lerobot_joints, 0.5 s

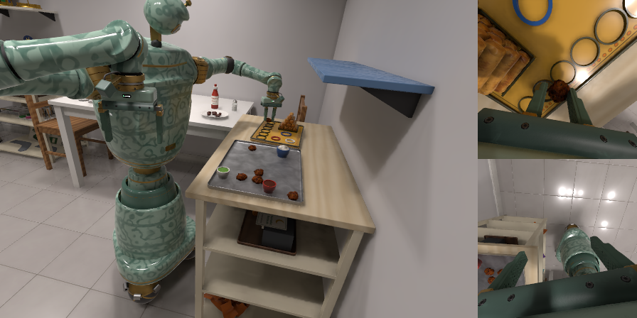R joints 133 78 -98 131 -116 128 -116, 362 -326 220, 0 0 -100, -82 -58 0, 110. L joints 88 100 -86 100 -118 96 -77, 354 585 63, -1 -1 -100, -73 -68 1, 34. Torso joints 235. Base. Camera 852 -699 460, -42 80 -44, 86 50 8
{"right_j1.pos": 133.3, "right_j2.pos": 77.6, "right_j3.pos": -97.9, "right_j4.pos": 131.4, "right_j5.pos": -115.8, "right_j6.pos": 128.1, "right_j7.pos": -115.7, "right_grip.pos": 100, "left_j1.pos": 88.3, "left_j2.pos": 100.4, "left_j3.pos": -85.9, "left_j4.pos": 99.7, "left_j5.pos": -117.8, "left_j6.pos": 96.1, "left_j7.pos": -76.8, "left_grip.pos": 31, "t1.pos": 235.4, "forward.pos": 0.0, "left.pos": 0.0, "turn_left.pos": 0.0}

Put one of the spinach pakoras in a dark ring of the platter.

{"right_j1.pos": 133.3, "right_j2.pos": 77.5, "right_j3.pos": -97.9, "right_j4.pos": 131.3, "right_j5.pos": -115.9, "right_j6.pos": 128.2, "right_j7.pos": -115.8, "right_grip.pos": 100, "left_j1.pos": 86.3, "left_j2.pos": 97.8, "left_j3.pos": -87.2, "left_j4.pos": 78.8, "left_j5.pos": -113.1, "left_j6.pos": 93.3, "left_j7.pos": -99.6, "left_grip.pos": 30, "t1.pos": 235.2, "forward.pos": 0.0, "left.pos": 0.1, "turn_left.pos": 0.0}
